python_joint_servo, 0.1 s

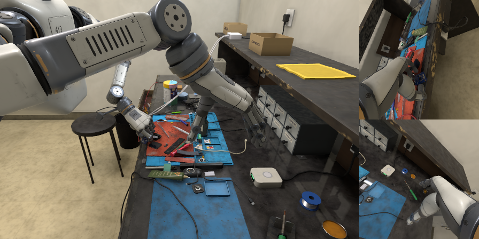R joints 76 70 -66 111 -114 73 -139, 481 -271 283, 0 0 -100, 100 0 0, 96, tips 15 -12 123, 21 106 124, 4 106 125, -13 107 122, -28 104 102. L joints 47 60 -122 125 -37 -53 76, 274 142 6, 32 14 -94, -66 74 -12, 22, tips 16 -21 106, 17 -73 108, 7 -43 74, -10 -40 66, -22 -39 60. Torso joints 604. Camera 389 -630 506, 2 89 -46, 100 -2 1
right.servo_j([1.321, 1.229, -1.150, 1.938, -1.997, 1.269, -2.429])
right.gripper.move(0.096)
right.move_thumb(0.015, -0.012, 0.123)
right.move_index(0.021, 0.106, 0.124)
right.move_middle(0.004, 0.106, 0.125)
right.move_ring(-0.013, 0.107, 0.122)
right.move_little(-0.028, 0.104, 0.102)
left.servo_j([0.819, 1.055, -2.130, 2.184, -0.649, -0.924, 1.320])
left.gripper.move(0.022)
left.move_thumb(0.016, -0.021, 0.106)
left.move_index(0.017, -0.073, 0.108)
left.move_middle(0.007, -0.043, 0.074)
left.move_ring(-0.010, -0.040, 0.066)
left.move_little(-0.022, -0.039, 0.060)
torso.move(0.604)

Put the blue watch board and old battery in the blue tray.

left.servo_j([0.820, 1.059, -2.130, 2.190, -0.647, -0.926, 1.316])
left.gripper.move(0.007)
left.move_thumb(0.017, -0.031, 0.106)
left.move_index(0.017, -0.063, 0.108)
